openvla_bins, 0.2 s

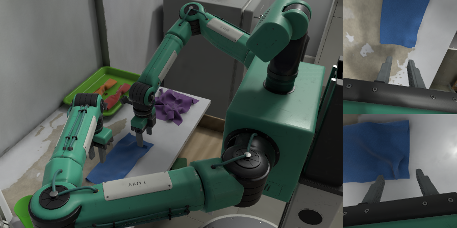R -103 91 1326, 0 78 62, 41 -57 71, 64. L -239 139 1108, -1 78 62, 91 26 -31, 31. Base. Camera 1692, 1 -78 -62

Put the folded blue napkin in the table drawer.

122 124 117 128 128 128 159 128 128 128 128 128 128 72 128 128 128
